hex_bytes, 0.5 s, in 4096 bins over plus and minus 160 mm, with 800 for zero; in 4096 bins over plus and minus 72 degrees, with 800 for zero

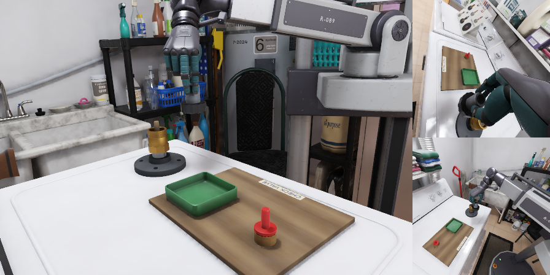R -36 98 686, -1 100 -1, -5 -1 -100, 24, tips 16 24 122, 24 63 123, 5 63 123, -8 28 65, -17 31 56. Camera 287, -1 30 95, 100 4 0

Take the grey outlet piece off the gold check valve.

8D37F0CC8800800800E847F27B983380382380D80581E8127F480F7F5800800800
